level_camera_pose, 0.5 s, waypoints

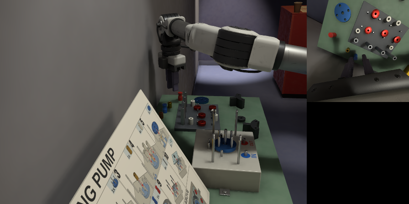R 51 394 1034, 2 100 -1, 49 -2 -87, 26. Base. Camera 1348, -2 40 92, 100 5 0
R513599509502600499549498413026 B500500500

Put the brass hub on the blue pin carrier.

R510616519501600499549499413026
